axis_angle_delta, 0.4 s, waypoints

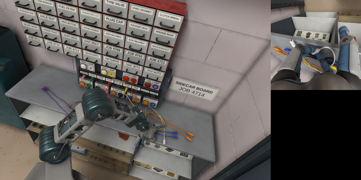R 534 -277 718, 34 -30 -89, 66 75 0, 8, tips 0 -14 157, 100 0 155, 0 13 156, -100 0 155. Base. Camera -59 -232 1644, 70 12 -70, 30 -94 14

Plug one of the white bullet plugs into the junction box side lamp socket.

position: -0.3 0.1 -0.4; rotation: -0.67 -0.75 0.00 20.6; gripper: 0.0; thumb: 0.0 0.2 -0.1; index: 0.7 0.0 -0.4; middle: 0.0 -0.3 -0.1; ring: -0.8 0.0 -0.4
base: 0.0 0.0 0.0
